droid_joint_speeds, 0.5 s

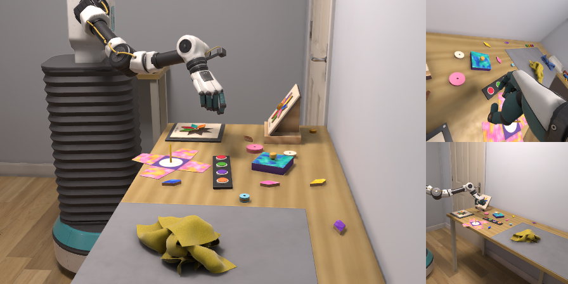R joints 43 49 55 16 -73 39, 493 -712 130, 6 3 -100, 44 -90 0, 22, tips 17 21 107, 17 73 108, 7 43 74, -10 40 66, -21 39 59. Torso joints 319. Base. Camera 439 -2212 568, 3 94 -33, 100 -4 -1

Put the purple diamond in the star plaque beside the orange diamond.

[0.00, 0.00, 0.00, 0.00, 0.00, 0.00, 0.77, 0.000, 0.000, 0.000, 0.000, 0.000, 0.000, 0.000, 0.000, 0.000, 0.000, 0.000, 0.000, 0.000, 0.000, 0.000, 0.000, -0.026, -0.073, 0.051]
